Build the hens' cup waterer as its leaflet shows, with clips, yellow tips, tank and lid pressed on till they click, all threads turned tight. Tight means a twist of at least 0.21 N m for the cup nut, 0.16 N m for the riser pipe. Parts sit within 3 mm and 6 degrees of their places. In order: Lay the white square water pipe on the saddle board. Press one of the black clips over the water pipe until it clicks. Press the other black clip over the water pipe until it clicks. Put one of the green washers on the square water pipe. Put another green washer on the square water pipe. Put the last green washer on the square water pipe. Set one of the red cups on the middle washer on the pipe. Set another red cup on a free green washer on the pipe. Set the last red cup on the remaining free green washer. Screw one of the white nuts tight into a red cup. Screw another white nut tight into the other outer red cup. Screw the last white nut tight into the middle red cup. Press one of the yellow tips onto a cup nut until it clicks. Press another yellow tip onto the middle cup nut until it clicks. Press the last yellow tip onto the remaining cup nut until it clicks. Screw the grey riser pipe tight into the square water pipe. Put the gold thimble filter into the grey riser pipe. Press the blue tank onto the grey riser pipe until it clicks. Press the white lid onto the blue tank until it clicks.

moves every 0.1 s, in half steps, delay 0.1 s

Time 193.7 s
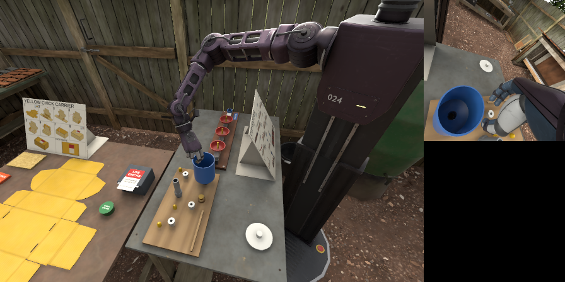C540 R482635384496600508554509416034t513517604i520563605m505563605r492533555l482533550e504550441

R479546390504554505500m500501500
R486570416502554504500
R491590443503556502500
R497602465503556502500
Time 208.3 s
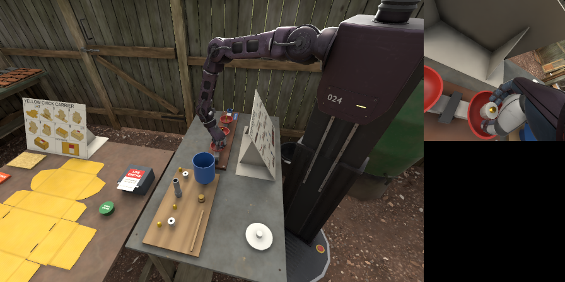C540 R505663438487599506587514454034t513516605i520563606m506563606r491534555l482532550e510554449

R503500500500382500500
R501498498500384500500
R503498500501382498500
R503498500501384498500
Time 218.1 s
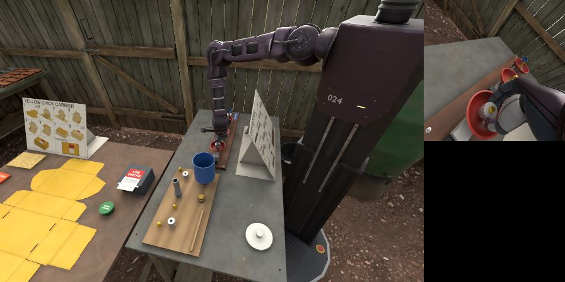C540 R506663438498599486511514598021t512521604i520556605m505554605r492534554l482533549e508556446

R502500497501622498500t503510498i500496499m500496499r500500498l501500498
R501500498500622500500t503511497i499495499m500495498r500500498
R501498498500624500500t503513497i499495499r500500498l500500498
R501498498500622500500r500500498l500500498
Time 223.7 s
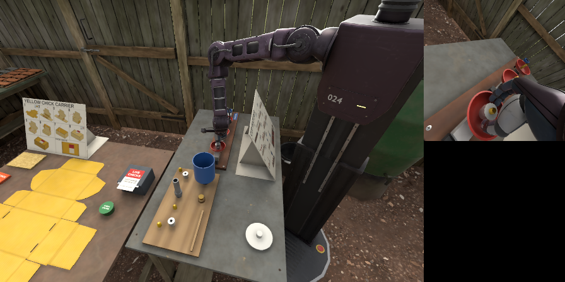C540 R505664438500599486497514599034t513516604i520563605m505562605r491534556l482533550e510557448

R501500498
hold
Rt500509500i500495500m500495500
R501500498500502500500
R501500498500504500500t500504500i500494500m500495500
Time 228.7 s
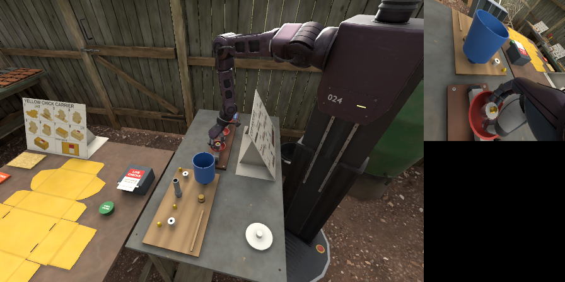C540 R505664437511599508419514443034t512516604i520563606m505563605r492535550l482535544e515552455

R502498497500400500500
R502498494500404500500r500500504l500500501
R504500495500406500500l500500501
R504500498500404500500l500500501
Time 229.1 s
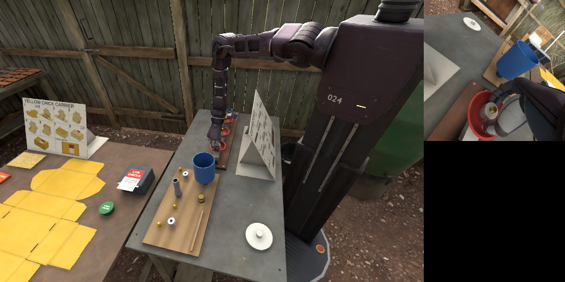C540 R505664437503599513475514404034t512516604i520563606m505563606r492534555l482533547e514551454

R506498499500402500500l500500501
R506498499501396498500l501499502
R506498499501388498500
R506500499501388498500
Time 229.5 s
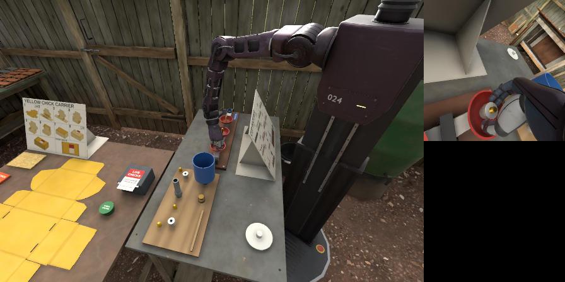C540 R505664437494599512545514412034t512516604i520563606m505563606r492534555l482533549e513553453

R504500501500388500500
R504500501500386500500e486510479
R506498499501386498500
R501498498501388498500
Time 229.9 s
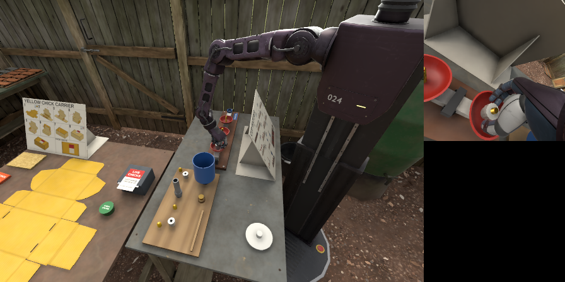C540 R505664438486599504594514470034t512516604i520563606m505563606r492534556l482532550e511556450

R503498500501390498500
R503498500500396500500
R504500498500412500500
R504500498500448500500
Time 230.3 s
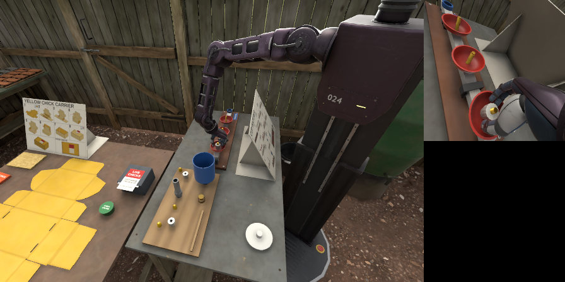C540 R505664438487599494589514542034t512516604i520563606m505563606r492534556l482532550e509557447

hold
hold
hold
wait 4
R501500498t500507500i500492500m500492500
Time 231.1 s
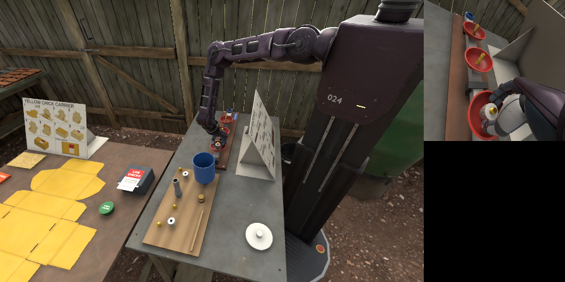C540 R506664438488599492582514555034t512516604i520563606m505563606r492534556l482532550e509557447

Rt501504499i500497499m500498499
R501500498500504500500t501514497i499493498m500493497r500500498l500501499
R501500498500512500500t500499500i500494500m500494500r499500500l500500501
R503498500501530498500i500497501m500497501l500500501
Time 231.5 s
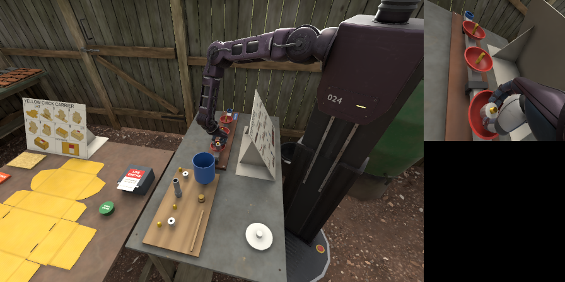C540 R505664438488599492583514554023t513522604i520557604m505557604r492534555l482533549e509557447

R504498498500550500500t501507499i500499500m500499500l500500501
R501500496500578500500t503523493i499495497m500495496r500500498l500500498
R501500496500602500500t504533487i498489496m499489494l501500498
R502500497500616500500t505529488i498487496l501500498
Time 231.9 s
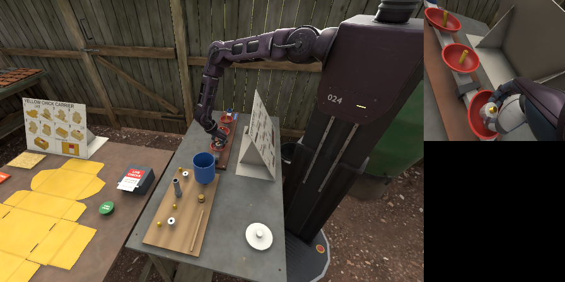C540 R505664437486599498598514514020t511523604i520556605m505555604r491534554l482533549e510557447

R502498497500616500500t505529488i498485495m500486495r500500498l501500498
R502498497500618500500t506529488i498484495r500500498
R502498497500616500500m500487495r500500498l500500498
R501500498500616500500i497486495r500500498l500500498
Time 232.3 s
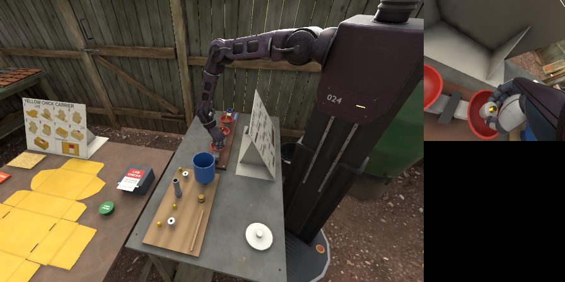C540 R505664437490599509577513437018t510524604i521555605m506555604r491534552l483533547e511555450

R501500498500614500500
R501500498502600501500t508530487r500500498l500501498
R501500498503582500500
R501500498500564500500t509530487r500501498
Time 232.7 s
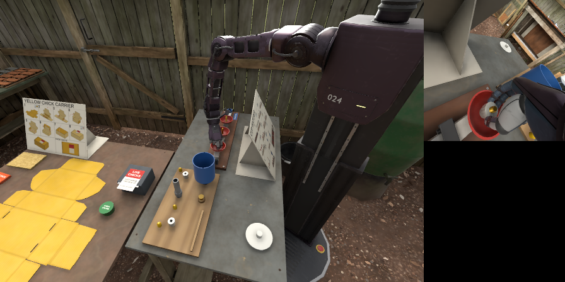C540 R505664437498599514514514402018t510524604i521555605m505555604r492534550l482533545e513553453

R503500500500546500500
R504500498502524501500
R504500498i497485494r500501499l500501499
hold
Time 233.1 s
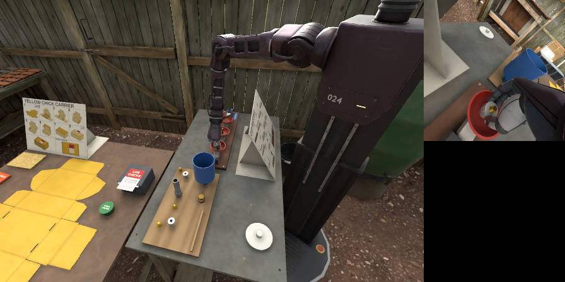C540 R505664438502599514486514402019t511524604i521555605m505555604r492535549l482534544e514552454

hold
R504500498501526498500
R503500500501552498500r500501499
R503500500500566500500
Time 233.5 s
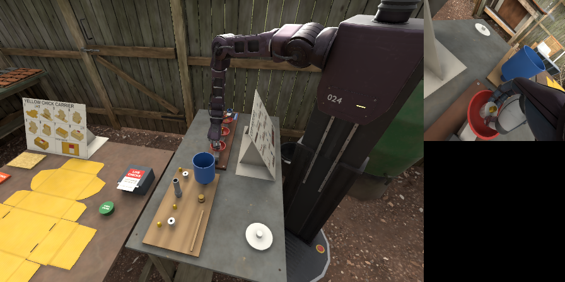C540 R505664438504599513476514404018t511524604i521555605m505555604r492535548l482535543e514552454

R503500500500566500500
R501500498502566501500
R501500498503562500500
R504500498501542498500t511530487i496485495
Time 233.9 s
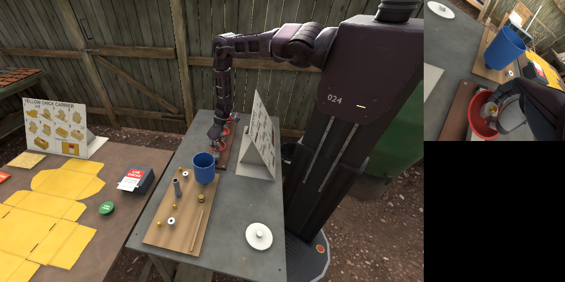C540 R505664438509599510436513425018t509524604i521555605m505555605r492536547l482535543e514551455

hold
hold
Rt513529486m500486493
hold
R502500497500514500500
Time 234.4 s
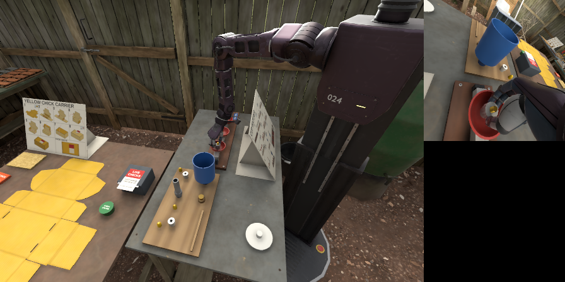C540 R505664438510599509427514433018t509524604i520555605m505555605r492536547l482535543e514551455

R502498497500534500500t514529487
R502498497503550500500
R501500498503556500500
R501500498501546498500
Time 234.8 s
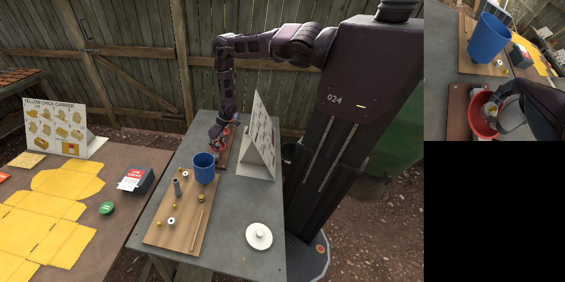C540 R505664438512599507415514449019t509524604i520555605m506555604r492536547l482535543e515552455

R504500498500526500500t515530486i497484494
hold
hold
Rt513523491i498487496m499489496
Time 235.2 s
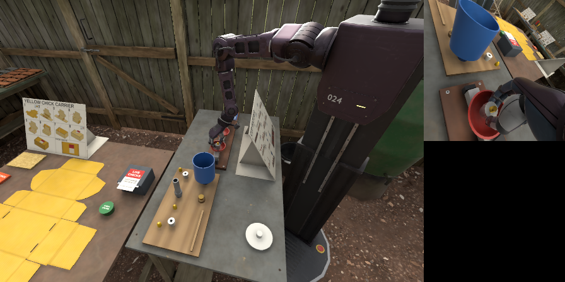C540 R505664438513599505407513467018t509524603i519556605m506555604r492536547l482535543e515552455

Rt505508498i500495499m499496499
Rt500499500i500501500m500501500
Rt500497500i500503500m500503500
Rt501495500i499505500m501505500
R501500498500500500500t503489500i499509500m500509500r500498502l500500501
Rt504491501i500509500m499509500r500497503l500498505
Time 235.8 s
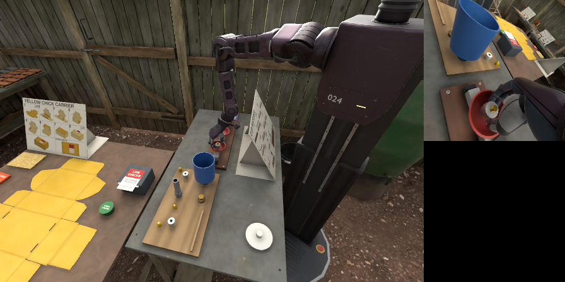C540 R505664438513599505406514468025t508521603i520559605m506559605r492536547l482535543e515552455

R500498497t503495501i500503500m499505501r500499505l500499504
Rr500500503l500499502
R500488497t501501500r500500502l500500501
R500466497r500500502l500500501
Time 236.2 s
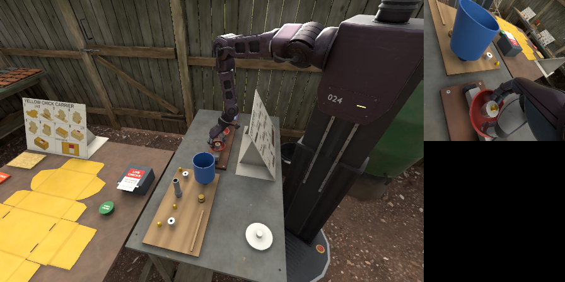C540 R505664438513599505406514467040t511513604i520566605m505566605r492534552l482533547e515552455

R501436496501492498500m500499500
R500408490500478497500r500500502l501500501
R495394474498466496500r500500502l501499502
R488394450497456490500l500500501
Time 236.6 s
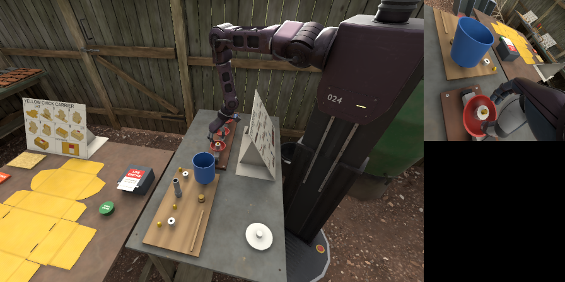C540 R505652437513599506409514461038t512514604i519565605m505565606r492534554l482533548e510540452

R480414424495450486500l500500501
R471444400495450481500l500500501
R465476385493454480500
R461498377491458478500
